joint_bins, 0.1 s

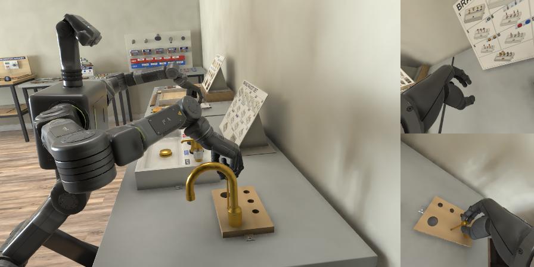R joints 103 65 -93 120 61 -75 67, 491 -274 131, 1 0 -100, 99 -14 1, 8, tips 15 35 125, 25 58 126, 7 57 125, -9 41 61, -21 40 55. L joints 126 89 -113 100 70 -68 37, 462 541 151, 0 0 -100, -92 -39 0, 29, tips 15 -25 125, 23 -69 125, 7 -69 125, -10 -40 66, -21 -39 60. Torso joints 239. Base. Camera 367 -1003 519, 7 94 -33, 99 -10 -6

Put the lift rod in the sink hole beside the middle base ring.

128 127 132 127 131 125 126 0 128 128 128 128 127 128 128 128 128 128 128 127 128 128 128 127 128 127 128 128 130 129 77 128 128 128 128 128 128 128 128 128 128 128 128 128 128 128 130 128 128 128
